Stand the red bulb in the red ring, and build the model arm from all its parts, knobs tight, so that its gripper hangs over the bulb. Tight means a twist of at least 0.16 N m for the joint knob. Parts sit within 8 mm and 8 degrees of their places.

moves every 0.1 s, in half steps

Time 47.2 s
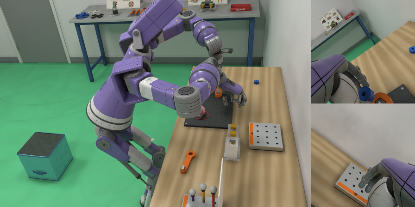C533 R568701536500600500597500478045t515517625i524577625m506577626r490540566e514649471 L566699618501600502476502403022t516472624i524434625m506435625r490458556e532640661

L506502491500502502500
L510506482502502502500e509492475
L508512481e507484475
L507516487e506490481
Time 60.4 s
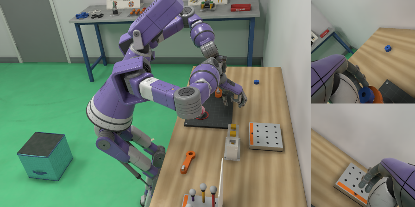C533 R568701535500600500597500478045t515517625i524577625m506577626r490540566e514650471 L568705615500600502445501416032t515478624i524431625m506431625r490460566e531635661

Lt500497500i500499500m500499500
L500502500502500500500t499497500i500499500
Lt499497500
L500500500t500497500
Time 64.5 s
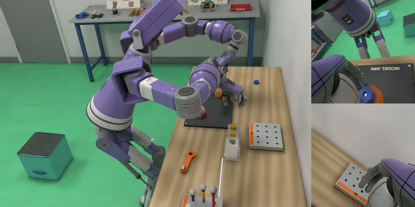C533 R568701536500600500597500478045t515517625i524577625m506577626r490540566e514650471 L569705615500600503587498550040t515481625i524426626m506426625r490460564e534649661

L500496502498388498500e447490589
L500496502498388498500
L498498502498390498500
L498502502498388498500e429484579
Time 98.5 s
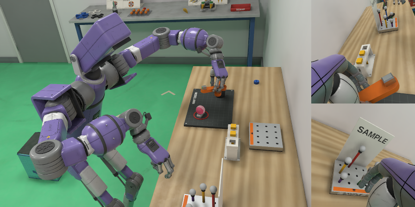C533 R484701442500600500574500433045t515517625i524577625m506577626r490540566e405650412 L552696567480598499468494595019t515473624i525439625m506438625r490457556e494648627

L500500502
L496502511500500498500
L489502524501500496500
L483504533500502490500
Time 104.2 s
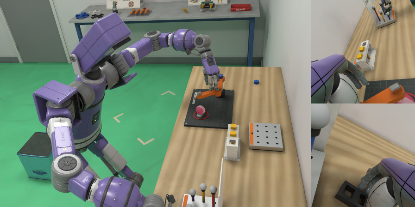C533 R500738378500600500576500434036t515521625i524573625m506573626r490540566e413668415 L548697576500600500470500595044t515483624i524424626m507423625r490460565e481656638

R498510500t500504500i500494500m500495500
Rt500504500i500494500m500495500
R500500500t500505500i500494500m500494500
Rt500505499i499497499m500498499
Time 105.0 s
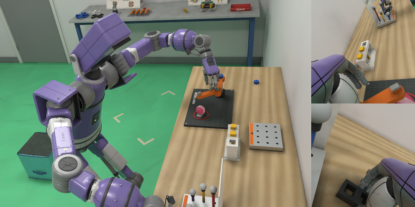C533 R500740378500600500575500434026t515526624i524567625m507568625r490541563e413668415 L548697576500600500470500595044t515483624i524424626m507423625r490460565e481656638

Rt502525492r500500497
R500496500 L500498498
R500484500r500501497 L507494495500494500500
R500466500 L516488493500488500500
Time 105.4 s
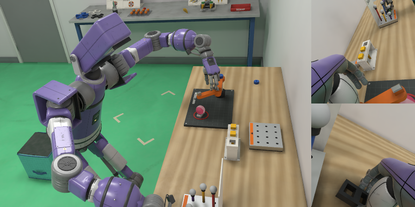C533 R500737378500600500575500434026t515526624i524567625m506567625r490541559e413668415 L549696575500600500468500595044t515483624i524424626m507423625r490460565e482655638

R500438500 L529480488500478500500
R500414502m500488496r500501497 L538476483500470500500
R500390508 L536484483500472500500
R500380520 L527496487500478500500
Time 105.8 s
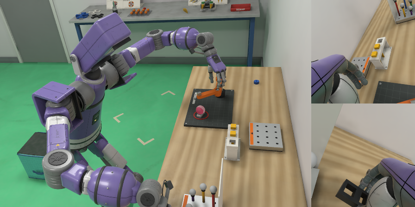C533 R500719379501600499575499434026t515526624i524567625m506567625r490542556e409661413 L556693572500600500451500587044t515483624i524424626m507423625r490460565e485653636

R500378541 L514500493
R498384559e484450497
R496400581e484454499 L500500500
R495420597e490464500
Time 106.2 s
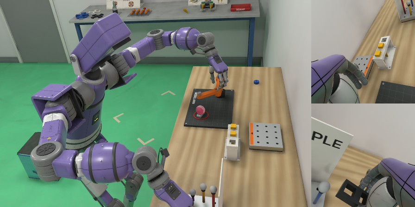C533 R500699390501600499575499434026t515526624i524567625m506567625r490542556e405651412 L557693572500600500448500586044t515483624i524424626m507423625r490460565e486653635

R495444613e496472501 Le498498500
R496472622e506478501
R497498626e516486503
R497526624e527502508 L500502500500498500500
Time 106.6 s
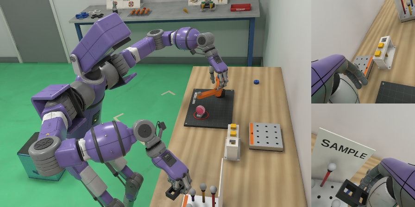C533 R499691414501600499575499434026t515526624i524567625m506567625r490542556e406647413 L557693572500600500449500586044t515483624i524424626m507423625r490460566e486653635

R497552614
R497570587
R497574555
R498560528
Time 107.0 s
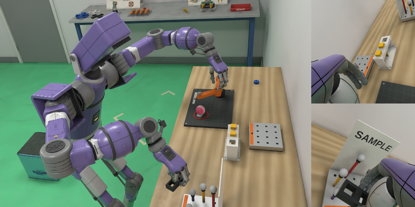C533 R498703432500600499575499434026t515526624i524567625m506567625r490542556e412651414 L557693572500600500448500585044t515483624i524424626m507423625r490460566e486652635

R500536510
hold
R500500500
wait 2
B500502500
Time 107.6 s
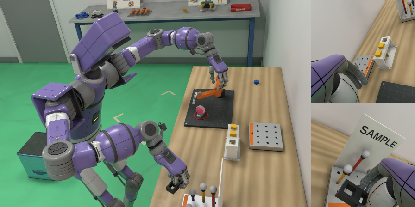C533 R498708434500600500575500434026t515526624i524567625m506567625r490542556e412653414 L557693572500600499448501585044t515483624i524424626m507423625r490460566e486652635

B500506500
B499511500
B498515500
B498519500
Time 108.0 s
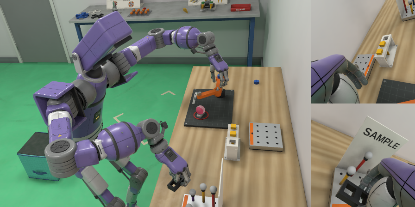C533 R499708436500600500575500434026t515526624i524567625m506567625r490542556e414653417 L558693574500600500448500585044t515483624i524424626m507423625r490460566e487652639

B498522500
B498526500
B497529499
B497532499
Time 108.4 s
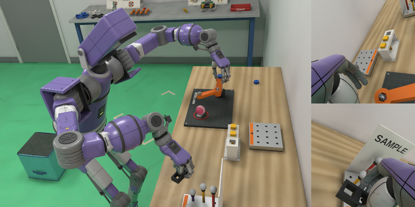C533 R504708446500600500575500434026t515526624i524567625m506567625r490542556e418653427 L562693584500600500448500585044t515483624i524424626m507423625r490460565e492652648

B496535500
B496536500
B496538500
B497539499
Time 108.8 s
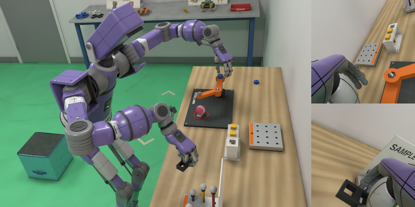C533 R509708460500600500575500434026t515526624i524567625m506567625r490542556e423653441 L568693598500600499448501585044t515483624i524424626m507423625r490460566e497652662

B497541499
B496540499
B496540500
B496539500
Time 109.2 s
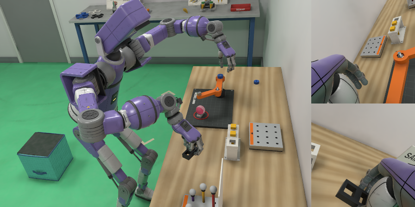C533 R516708476500600500575500434026t515526624i524567625m506567625r490542556e430653456 L575693613500600499448500585044t515483624i524424626m507423625r490460566e504652677

B496537500
B496535500
B497533500
B497532499
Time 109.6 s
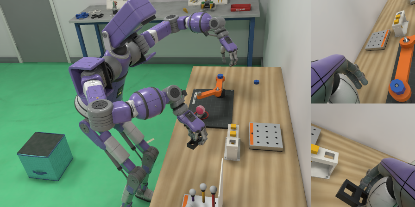C533 R522708489500600500575500434026t515526624i524567625m506567625r490542556e436653470 L581693627500600499448501585044t515483624i524424626m507423625r490460565e510652691

B498528499
B498525500
B498521500
B498517500
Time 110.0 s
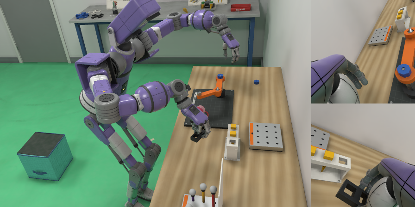C533 R526708499500600500575500434026t515526624i524567625m506567625r490542556e440653480 L585693637500600499448501586044t515483624i524424626m507423625r490460566e515652700

B499513500
B499508500
B499504500
hold
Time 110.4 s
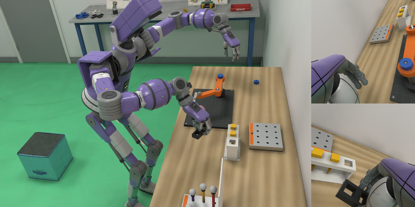C533 R528708503500600500575500434026t515526624i524567625m506567625r490542556e442653483 L587693640500600499448501586044t515483624i524424626m507423625r490460566e516652704

hold
hold
hold
hold
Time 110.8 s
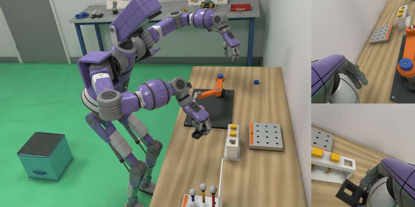C533 R527708503500600500575500434026t515526624i524567625m506567625r490542556e442653483 L587693640500600499448501586044t515483624i524424626m507423625r490460566e516652704

hold
L512504502500492500500
L528508504500482500500
L549518508500466500500
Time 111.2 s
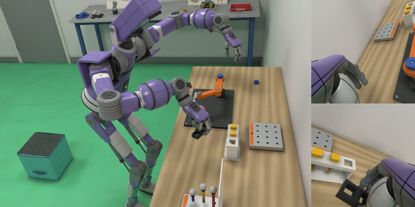C533 R527708503500600500575500434026t515526624i524567625m506567625r490542556e442653483 L590694641500600499441500581044t515483624i524424626m507423625r490460565e517652703

L571526510500452500500
L591538516500438500500
L603548517500430500500
L605562517502428498500
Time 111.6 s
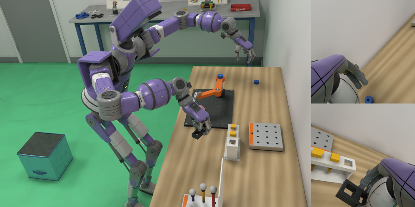C533 R527708503500600500575500434026t515526624i524567625m506567625r490542556e442653483 L609703644499600499412499548044t515483624i524424626m507423625r490460566e524650697

L603574515502430498500e559494428
L589588514500440498500e556506424
L569590512501452496500e547520430
L543584509503470496500e531526447
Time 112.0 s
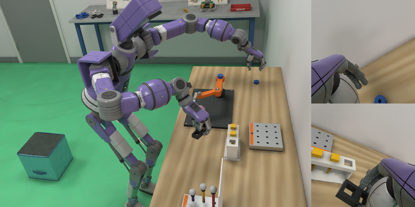C533 R527708503500600500575500434026t515526624i524567625m506567625r490542556e442653483 L626720646499600500401499511044t515483624i524424626m507423625r490460566e535652682

L520562502500486498500e519522467
L508538502500494498500
L502512502
L500502500
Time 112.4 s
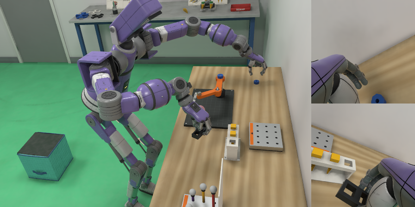C533 R527708503500600500575500434026t515526624i524567625m506567625r490542556e442653483 L627726647500600500400500507044t515483624i524424626m507423625r490460566e538655677

hold
hold
L501512496
L502524492
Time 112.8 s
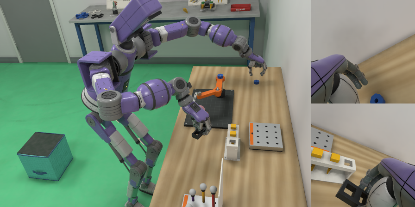C533 R527708503500600500575500434026t515526624i524567625m506567625r490542556e442653483 L627727646500600500400500507044t515483624i524424626m507423625r490460566e538655677

L502540492
L503550495t500496500i500504500m499503500
L500550498t500494500i500506500m499505500
L500540498t500494500i500506500m500505500
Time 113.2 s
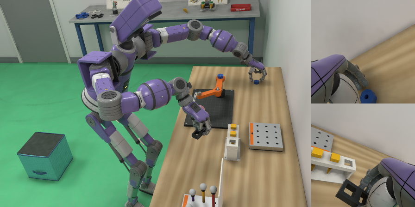C533 R527708503500600500575500434026t515526624i524567625m506567625r490542556e442653483 L628738645500600500400500507036t515479625i524428626m506427625r490460566e539660674

L500524500t500495500i500506500m500505500
Lt500496500i500506500m500505500
L500500500t500496500i500506500m500505500
Lt500495500i500506500m500505500
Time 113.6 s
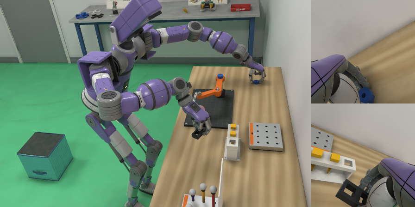C533 R527708503500600500575500434026t515526624i524567625m506567625r490542556e442653483 L628740645500600500400500507027t515475625i524434626m506433625r490460566e540661673

Lt500500499i500501500m500505500
Lt500498499i499503499m500501500
Lt501488497i499507498m500504498r500500499
Lt502478495i498511497m500507497r500500497
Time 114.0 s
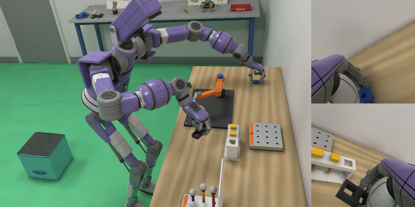C533 R527708503500600500575500434026t515526624i524567625m506567625r490542556e442653483 L628740645500600500400500507025t515476624i524436626m506435625r490460565e540661673

Lt502471491i498514495m500511495
Lt502473491r500500497
L500498500i498515495m499512495r500500497
L500484500
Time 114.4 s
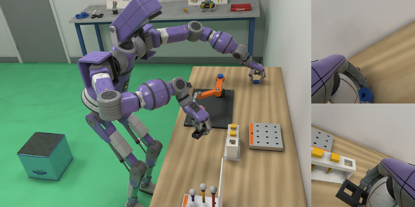C533 R527708503500600500575500434026t515526624i524567625m506567625r490542556e442653483 L627739645500600500400500507022t515473624i524436625m506435625r490460561e539661673

L498466498r500500497
L488442489500494500500e492464521
L474426478500486500500i497513496r500499497e489452526
L453416458500474500500e486452528
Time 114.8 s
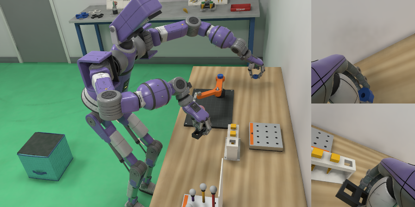C533 R527708503500600500575500434026t515526624i524567625m506567625r490542556e442653483 L624727642501600500400501500022t515473624i524437626m505435625r490459558e538655677

L436418444500464500500e487462522
L424420432500456500500r500499499e494470507
Ri499487497m499487495r500501500 L417430424500452500500e507470485
L412442421502450502500e514466462
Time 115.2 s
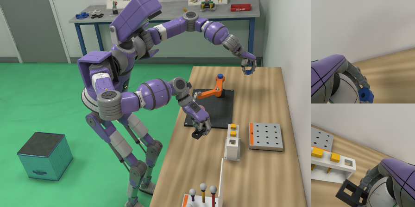C533 R527708503500600500575500434026t515526624i524567626m506567625r490543556e442653483 L608712628502600500405501469022t515473624i524437626m505435625r490458556e536648679

L412448419502450502500r499499499e519462447
L408454418502448502500
L405458415502446500500
L405462415502446500500e521466404
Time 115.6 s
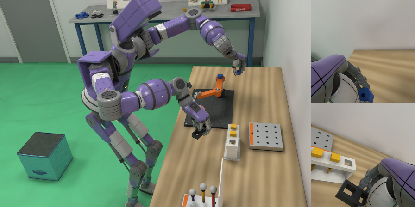C533 R527708503500600500575500434026t515526624i524567626m506567625r490543556e442653483 L590702612502600500422502437022t515473624i524437626m505435625r489457556e540641667

L403466413502446502500e517466397
L403468413502446502500e506454389
L403474413502446502500e494444380
L407480416502448502500e484446378
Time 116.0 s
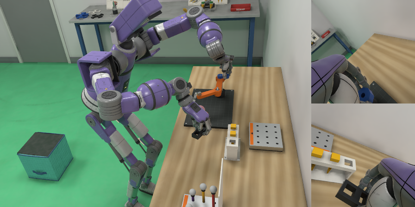C533 R527708503500600500575500434026t515526624i524567626m506567625r490543556e442653483 L570696594502600501451502413022t515473624i524437626m505435625r489457556e542632645

L415486424502452502500e475454391
L432496441502462502500e475466413
L453504460500474502500e480478439
L476506479500486502500e488490467
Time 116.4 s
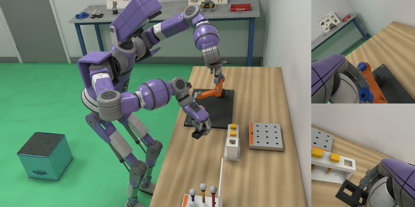C533 R527708502500600500575500434026t515526624i524567626m506567625r490543556e442653483 L558695584501600502472503404022t515473624i524437626m505435625r489457556e537624627

hold
hold
hold
L502502488
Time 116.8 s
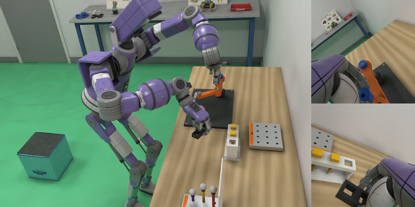C533 R527708503500600500575500434026t515526624i524567626m506567625r490543556e442653483 L557695583501600502475502403022t515473624i524437626m505435625r489457556e537624625

L504506478500500498500
L504512478t501475491i498514495
L505514485501500496500
L503516495
